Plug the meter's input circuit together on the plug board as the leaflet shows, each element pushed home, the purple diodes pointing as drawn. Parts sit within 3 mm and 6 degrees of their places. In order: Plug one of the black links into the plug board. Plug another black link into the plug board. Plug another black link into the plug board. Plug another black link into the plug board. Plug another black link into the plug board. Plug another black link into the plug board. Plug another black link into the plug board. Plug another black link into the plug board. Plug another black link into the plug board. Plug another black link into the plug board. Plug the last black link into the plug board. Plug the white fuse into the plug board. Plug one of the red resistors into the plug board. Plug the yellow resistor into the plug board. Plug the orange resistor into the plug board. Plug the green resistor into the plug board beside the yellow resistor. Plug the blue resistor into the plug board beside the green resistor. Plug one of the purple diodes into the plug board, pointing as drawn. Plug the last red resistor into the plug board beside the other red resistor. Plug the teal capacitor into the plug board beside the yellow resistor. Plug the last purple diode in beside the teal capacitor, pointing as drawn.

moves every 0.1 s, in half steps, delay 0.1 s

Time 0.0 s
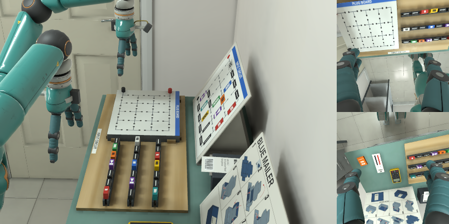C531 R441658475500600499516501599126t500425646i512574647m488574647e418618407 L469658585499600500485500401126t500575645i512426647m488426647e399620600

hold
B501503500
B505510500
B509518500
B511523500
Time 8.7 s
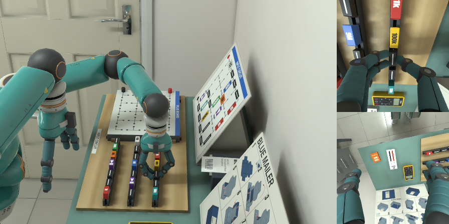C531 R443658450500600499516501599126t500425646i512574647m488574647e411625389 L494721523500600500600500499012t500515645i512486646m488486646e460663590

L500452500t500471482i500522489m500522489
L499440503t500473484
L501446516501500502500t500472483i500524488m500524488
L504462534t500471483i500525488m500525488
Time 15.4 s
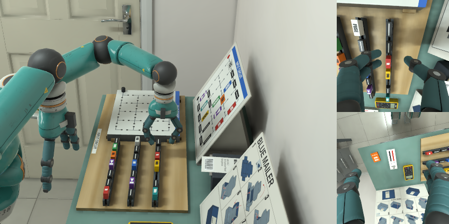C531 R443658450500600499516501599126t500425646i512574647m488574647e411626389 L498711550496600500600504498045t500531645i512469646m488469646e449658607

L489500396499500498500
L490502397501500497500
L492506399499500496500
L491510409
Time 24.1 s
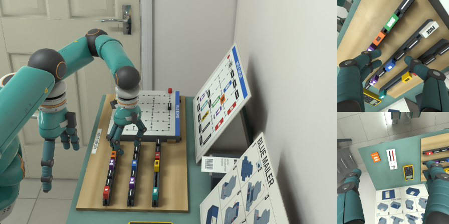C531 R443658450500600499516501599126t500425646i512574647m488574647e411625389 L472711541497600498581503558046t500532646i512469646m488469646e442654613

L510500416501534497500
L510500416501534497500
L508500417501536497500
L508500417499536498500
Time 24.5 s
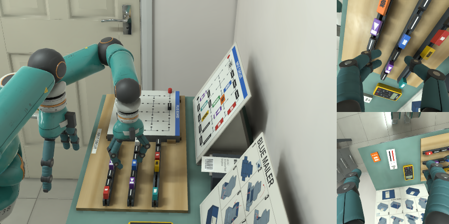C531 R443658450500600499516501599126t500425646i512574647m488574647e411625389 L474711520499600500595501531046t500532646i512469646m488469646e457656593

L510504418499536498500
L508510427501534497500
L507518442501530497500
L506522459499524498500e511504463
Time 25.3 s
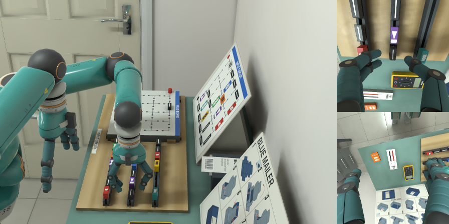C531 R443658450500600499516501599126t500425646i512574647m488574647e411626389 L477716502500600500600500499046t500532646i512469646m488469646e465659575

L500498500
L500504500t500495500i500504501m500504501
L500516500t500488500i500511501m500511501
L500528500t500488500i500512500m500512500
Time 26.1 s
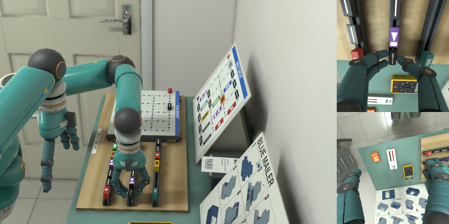C531 R443658450500600499516501599126t500425646i512574647m488574647e411625389 L477721501500600500600500499013t500515645i512484647m488484647e465662575

L500500500t500493497i500506498m500506498
L500498500t500481491i500515494m500515494
L500488500t500471482i500524488m500523488
L500472500500498500500t500474484i500522489m500522489
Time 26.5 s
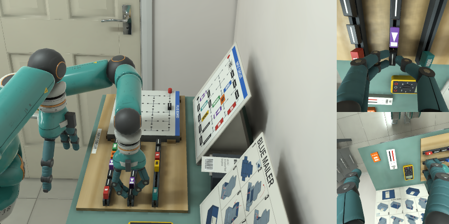C531 R443658450500600499516501599126t500425646i512574647m488574647e411625389 L477721501500600500600500499008t500512644i512486646m488486646e465661575

L500452500500490500500t500475486m500522490
L499440503498480501500
L499448513499470503500i500523489
L496464527501466502500
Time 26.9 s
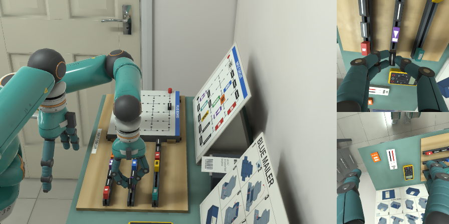C531 R443658450500600499516501599126t500425646i512574647m488574647e411625389 L476709503500600500599501513008t500511644i512487646m488487646e464656576

L493480543501464502500
L492494559499464503500
L491500572499464503500e470490569
L490500577499464503500
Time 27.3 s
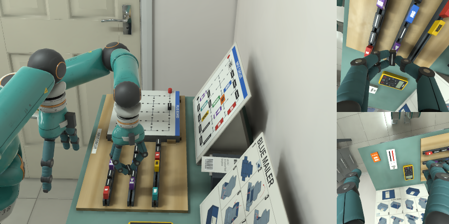C531 R443658450500600499516501599126t500425646i512574647m488574647e411625389 L475706513499600499593502537007t500511644i512487646m488487646e461654584

L488500578498466501500
L488502578498466501500
L490500577499464503500
L490500577499464503500
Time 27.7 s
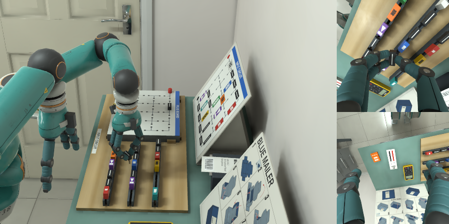C531 R443658450500600499516501599126t500425646i512574647m488574647e411625389 L472706532498600497578503563007t500511644i512487646m488487646e449652604

L488500578501464502500
L488500578501466502500
L488500578499466503500
L490500577498464501500
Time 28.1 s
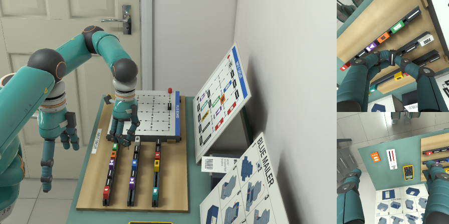C531 R443658450500600499516501599126t500425646i512574647m488574647e411625389 L470706550498600496558504582007t500511644i512487646m488487646e436652618

L490500577498464501500
L489500580500464500500
L490500577500466500500
L490500577498466501500
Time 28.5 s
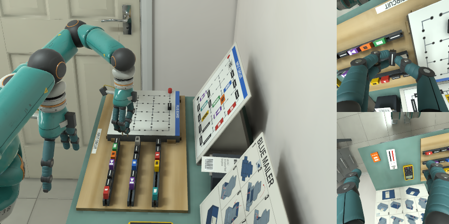C531 R443658450500600499516501599126t500425646i512574647m488574647e411625389 L467706567499600495533505594007t500511644i512487646m488487646e420651627

L489502576498464501500
L490504570500464500500
L492506556500468500500
L494508538500476500500
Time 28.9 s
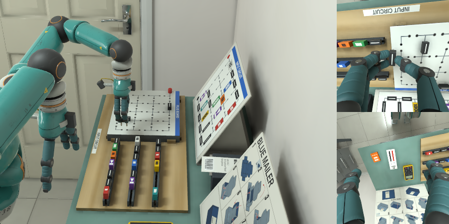C531 R443658450500600499516501599126t500425646i512574647m488574647e411625389 L465707581500600494510506599007t500511644i512487646m488487646e408650631

L496506519501486502500
hold
L502500499500500500500
hold
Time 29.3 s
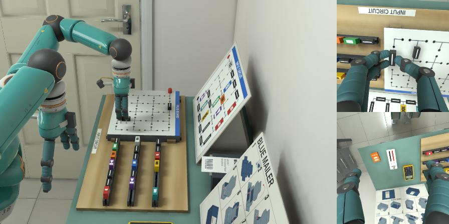C531 R443658450500600499516501599126t500425646i512574647m488574647e411625389 L465708584500600494501506600007t500511644i512487646m488487646e404649632

L500502500
L501516502497500499500
L503530501496500501500
L501530502
L500526500
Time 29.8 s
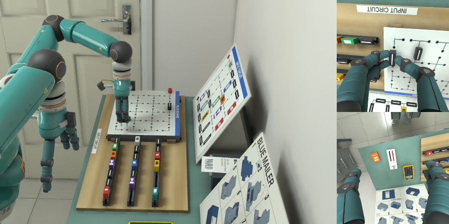C531 R443658450500600499516501599126t500425646i512574647m488574647e411625389 L465712584500600492501508600007t500511644i512487646m488487646e404649632

L500524500
L500528500
L500530500
L500534500
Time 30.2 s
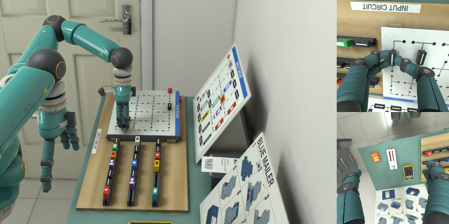C531 R443658450500600499516501599126t500425646i512574647m488574647e411625389 L465718584500600492501508600007t500511644i512487646m488487646e404649632

L500530500t500476487m500523489
L500528500t500474485i500522490
L500510500
L500498500t500473484i500523489
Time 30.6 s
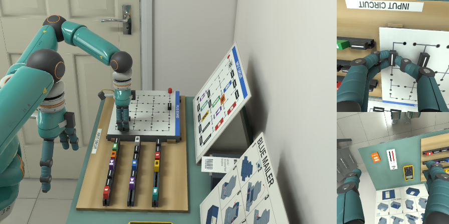C531 R443658450500600499516501599126t500425646i512574647m488574647e411625389 L465719584501600492501508600007t500511644i512487646m488487646e404649632

L500498500
hold
hold
hold
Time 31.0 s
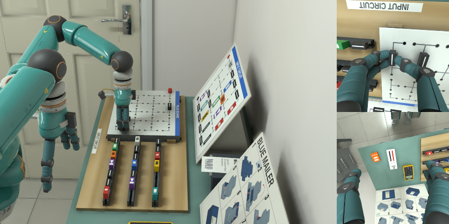C531 R443658450500600499516501599126t500425646i512574647m488574647e411625389 L465719584500600492501508600007t500511644i512487646m488487646e404649632

Lt500479489i500518492m500518492
Lt500493497i500506498m500506498
Lt500501500i500499500m500499500
L500494500t500502500i500498500m500498500
L500474500t500503500i500497500m500497500
L499454498500502500500t500503500i500496500m500496500
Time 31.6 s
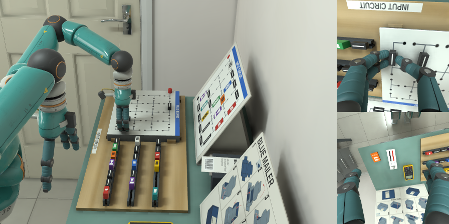C531 R443658450500600499516501599126t500425646i512574647m488574647e411625389 L465719584500600492501508600012t500514644i512485646m488485646e404649632

L499462491500510500500t500513501i500488500m500488500
L498482479502522499500t500516501i500486500m500487500
L498494465502530499500m500489500
L496500452503534501500t500507500
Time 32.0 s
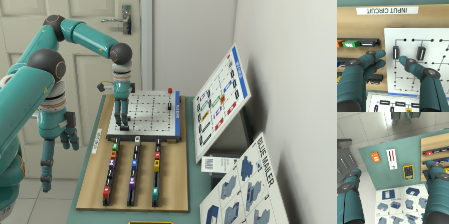C531 R443658450500600499516501599126t500425646i512574647m488574647e411625389 L465711581500600492513508599037t500527645i512473646m488473646e406649631

L497502442503536501500t500503500
L497500439502536499500
L495500440502536499500
L494500438500536500500e550498478
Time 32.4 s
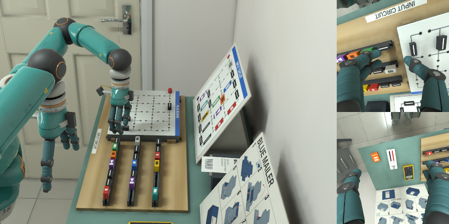C531 R443658450500600499516501599126t500425646i512574647m488574647e411625389 L464711569498600495539506592045t500531645i512469646m488469646e418652628

L496500437500534500500e552496474
L496500437502534499500
L494502438502536499500
L496500437502536499500
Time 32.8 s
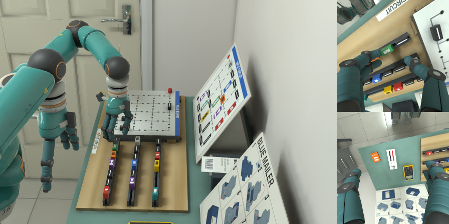C531 R443658450500600499516501599126t500425646i512574647m488574647e411625389 L463711555497600496562505578045t500532645i512469646m488469646e430651622

L494500438502536499500
L494500438499536498500
L494500438499536498500
L494500438502534499500
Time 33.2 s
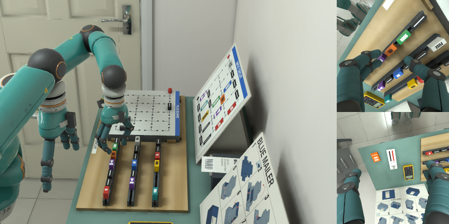C531 R443658450500600499516501599126t500425646i512574647m488574647e411625389 L461711541497600498581503558045t500532645i512469646m488469646e442652613

L494500438502534499500
L497500439501536497500
L497500439501536497500
L494500438499536498500e538500445
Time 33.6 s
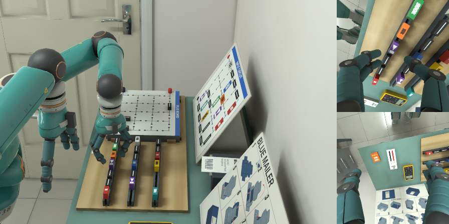C531 R443658450500600499516501599126t500425646i512574647m488574647e411625389 L461711528498600500594502534045t500532645i512469646m488469646e452654600

L494504441499536498500e532496447
L494510446499534498500e530506448
L497518456499530498500e526512456
L499522470501524497500
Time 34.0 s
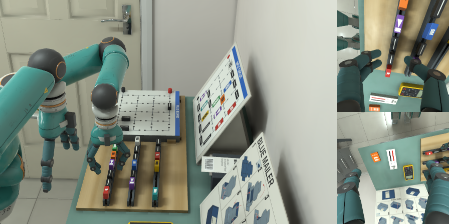C531 R443658450500600499516501599126t500425646i512574647m488574647e411625389 L459713515499600500600501508045t500532645i512469646m488469646e459655589

L498514487500514500500
L498506497500504500500
L500500500
hold
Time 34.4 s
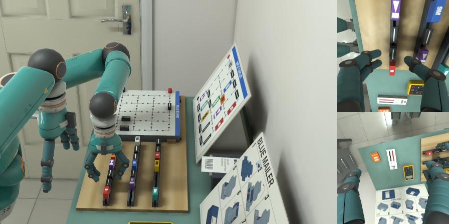C531 R443658450500600499516501599126t500425646i512574647m488574647e411625389 L459715512500600500600500499045t500532645i512469646m488469646e460655587

L500502500t500496500i500504500m500504500
L501516502t500489500i500512500m500512500
L501528502t500489500
L500526500t500489500i500512500m500512500
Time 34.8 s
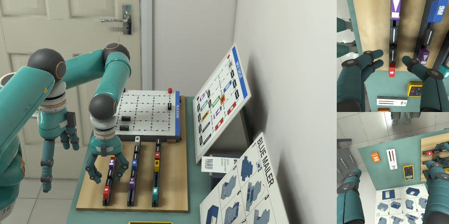C531 R443658450500600499516501599126t500425646i512574647m488574647e411625389 L459719513500600500600500499028t500523645i512478647m488478647e460657587

L500518500t500489500i500512500m500512500
L500510500t500492497i500506498m500506498
Lt500498500i500502500m500502500
Lt500495498i500504498m500505498
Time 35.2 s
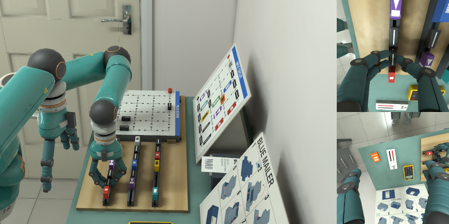C531 R443658450500600499516501599126t500425646i512574647m488574647e411625389 L459721512500600500600500499012t500515644i512486646m488486646e461659587

L500498500t500483493i500514495m500514495
L500486500t500472484i500523489m500523489
L500472500t500469481i500526487m500526487
L500454500t500471482i500525488m500525487
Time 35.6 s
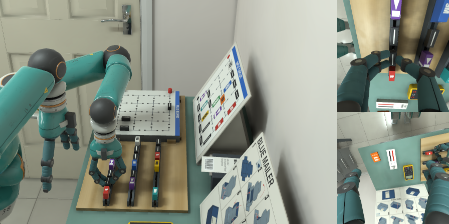C531 R443658450500600499516501599126t500425646i512574647m488574647e411625389 L459719512500600500600500499008t500512644i512487646m488488646e461658587

L499440503499500503500t500472483i500524488m500525488
L501446516m500524488
L501464533
L499480559
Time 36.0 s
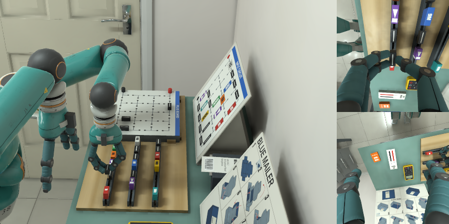C531 R443658450500600499516501599126t500425646i512574647m488574647e411625389 L459708515499600500600501499007t500512644i512488646m488488646e459653589

L499494580501500502500
L498500596
L500500602e427496589
L499500605501500502500t500473484e417490584
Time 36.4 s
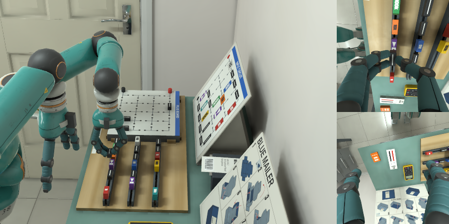C531 R443658450500600499516501599126t500425646i512574647m488574647e411625389 L459706533498600500600502499007t500512644i512488646m488488646e449652604

L498502603
L500502602501500502500
L499500605501500502500
L499498605501500502500
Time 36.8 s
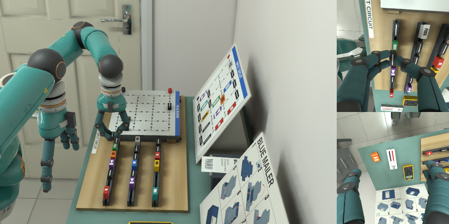C531 R443658450500600499516501599126t500425646i512574647m488574647e411625389 L459707556497600500600503499007t500512644i512488646m488488646e430651622

L499500605501500502500
L499500605501500502500
L498500603501500502500
L500500602501500502500
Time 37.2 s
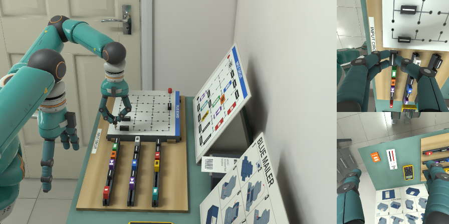C531 R443658450500600499516501599126t500425646i512574647m488574647e411625389 L458706582495600499600505499007t500512644i512488646m488488646e404648631

L501500604e438496509
L499500605501500502500e448502506
L498500603
L500502599502500503500
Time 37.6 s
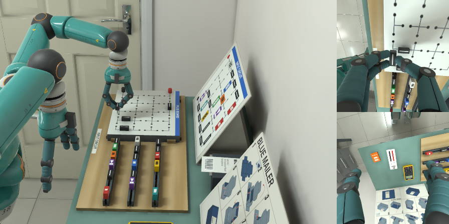C531 R443658450500600499516501599126t500425646i512574647m488574647e411625389 L458706603494600499600506499007t500512644i512488646m488488646e394648633

L500502592
L499506573
L499508552
L499506527
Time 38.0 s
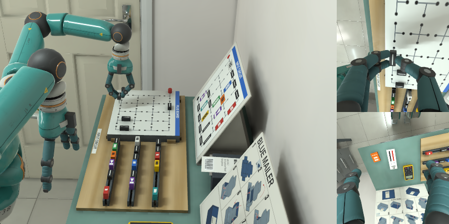C531 R443658450500600499516501599126t500425646i512574647m488574647e411625389 L458708622493600499600507499007t500512644i512488646m488488646e388647633

hold
hold
hold
hold
